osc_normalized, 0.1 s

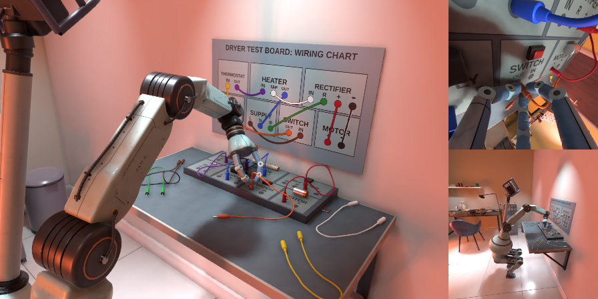R 513 -22 52, -29 -63 -72, -27 -66 70, 9, tips 0 -13 145, 11 7 146, -10 6 146. Base. Camera -222 -545 505, 71 61 -36, 66 -76 1

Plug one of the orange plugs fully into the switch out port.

[0.002, 0.001, -0.009, 0.000, 0.000, 0.000, 1.00, 0.000, 0.000, 0.000, 0.000, 0.000, 0.000, 0.000, 0.000, 0.000, 0.000, 0.000, 0.000]
